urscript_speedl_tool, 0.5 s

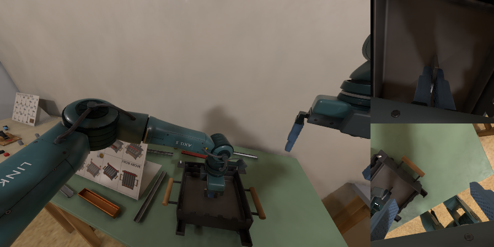R 295 187 194, 0 100 0, 76 0 -65, 110. L 93 431 274, -1 100 1, -13 1 -99, 6. Base. Camera 506, 0 48 88, 100 0 0

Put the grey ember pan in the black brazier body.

speedl(in_tool([0.000, 0.000, 0.000, 0.00, 0.00, 0.00]), a=5) # right
rq_move(0) # right
speedl(in_tool([0.000, -0.001, 0.014, 0.00, 0.00, 0.00]), a=5) # left
rq_move(255) # left
set_base([0.000, 0.000, 0.000])
